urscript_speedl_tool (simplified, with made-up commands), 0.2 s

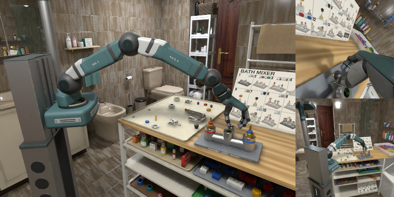R 364 390 782, 0 100 0, 98 0 -18, 28, tips 15 25 124, 24 68 125, 6 68 126. Base. Camera 1359, -1 31 95, 100 4 0

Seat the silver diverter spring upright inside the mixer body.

speedl(in_tool([0.002, 0.007, 0.001, 0.00, 0.00, 0.00]), a=5)
rq_move(181)
set_thumb([0.000, 0.000, 0.000])
set_index([0.000, 0.000, 0.000])
set_middle([0.000, 0.000, 0.000])
set_base([0.000, 0.000, 0.00])
